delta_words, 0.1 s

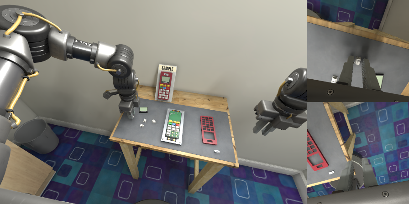R 379 429 259, 0 100 0, 96 0 -29, 18. L -103 521 400, 0 100 0, 19 0 98, 18. Base. Camera 540, 0 73 68, 100 0 0

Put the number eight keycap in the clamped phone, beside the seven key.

R right 0 L down 1 near 1 tipaway 0 close 9 B500500500
